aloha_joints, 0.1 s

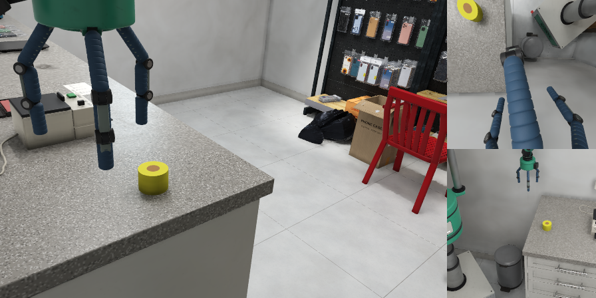R joints -79 12 30 96 0 42 79, 159 638 216, 0 0 -100, 0 -100 0, 128. Torso joints 278. Camera -241 453 422, 89 7 -45, 11 -99 7
[-1.371, 0.208, 0.530, 1.668, 0.000, 0.736, 1.371, 1.00, 0.278]

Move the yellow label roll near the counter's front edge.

[-1.371, 0.208, 0.530, 1.668, 0.000, 0.736, 1.371, 1.00, 0.278]
